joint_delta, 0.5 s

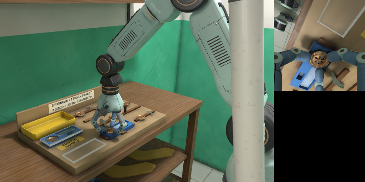R joints -8 15 111 -2 42 9, 421 57 47, 0 0 -100, 100 0 0, 34, tips 0 -26 132, 22 12 133, -21 12 133. Torso joints 164. Base. Camera -170 662 515, 58 -74 -35, -78 -63 3

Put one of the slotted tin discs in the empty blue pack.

R500502501500497500499t500498500i500501500m499500500 B500500500
